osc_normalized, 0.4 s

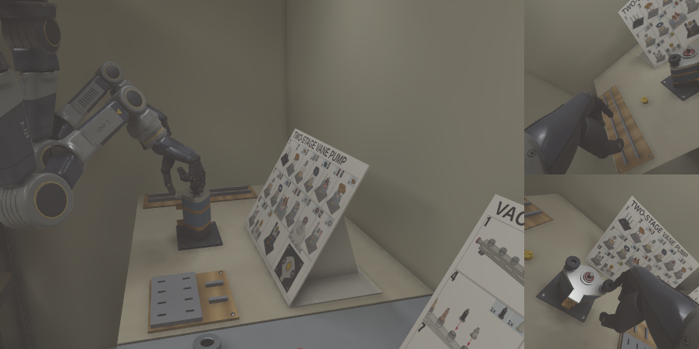R 410 30 1002, 0 0 -100, 100 0 0, 31, tips 15 18 124, 14 84 125, 6 43 74, -10 40 66, -22 39 60. L 343 345 1053, 1 0 -100, -100 -1 -1, 28, tips 15 -17 124, 15 -76 125, 7 -43 74, -10 -40 66, -21 -39 60. Base. Camera 379 -959 1308, 21 94 -27, 97 -22 -2

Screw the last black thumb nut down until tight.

[-0.093, 0.058, 0.002, 0.000, 0.000, 0.000, 0.49, 0.000, 0.000, 0.000, 0.006, -0.031, 0.001, 0.000, 0.000, 0.000, 0.000, 0.000, 0.000, 0.000, 0.000, 0.000, -0.002, -0.004, 0.002, 0.000, 0.000, 0.000, 0.41, 0.000, 0.000, 0.000, 0.000, 0.000, 0.000, 0.000, 0.000, 0.000, 0.000, 0.000, 0.000, 0.000, 0.000, 0.000, 0.000, 0.000, 0.000]
